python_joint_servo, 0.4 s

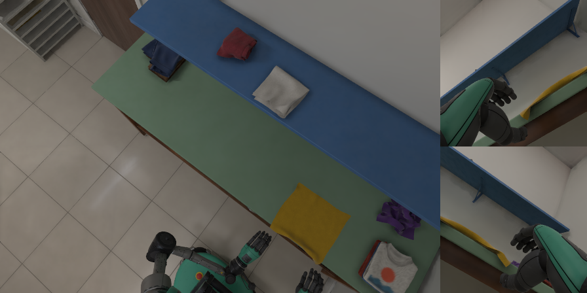R joints -19 11 -1 116 5 23 5, 485 -202 5, 93 13 -34, 34 4 94, 56, tips 15 11 124, 21 83 125, 4 82 125, -13 83 122, -28 85 109. L joints 41 36 -87 109 -79 -79 107, 486 28 4, 93 -8 -35, -35 3 -94, 56, tips 15 -11 125, 21 -82 125, 4 -82 125, -13 -83 121, -28 -85 109. Torso joints 167. Base. Camera 439 242 1219, 21 17 -96, 61 -80 0
right.servo_j([-0.326, 0.189, -0.022, 2.031, 0.081, 0.402, 0.080])
right.gripper.move(0.056)
right.move_thumb(0.015, 0.011, 0.124)
right.move_index(0.021, 0.083, 0.125)
right.move_middle(0.004, 0.082, 0.125)
right.move_ring(-0.013, 0.083, 0.122)
right.move_little(-0.028, 0.085, 0.109)
left.servo_j([0.716, 0.626, -1.511, 1.907, -1.386, -1.377, 1.873])
left.gripper.move(0.056)
left.move_thumb(0.015, -0.011, 0.125)
left.move_index(0.021, -0.082, 0.125)
left.move_middle(0.004, -0.082, 0.125)
left.move_ring(-0.013, -0.083, 0.121)
left.move_little(-0.028, -0.085, 0.109)
torso.move(0.167)
base.move(0.000, 0.000, 0.000)

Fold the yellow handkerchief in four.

right.servo_j([-0.244, 0.223, -0.080, 1.819, 0.145, 0.730, 0.025])
right.move_middle(0.004, 0.083, 0.125)
left.servo_j([0.712, 0.556, -1.557, 1.704, -1.596, -1.476, 2.033])
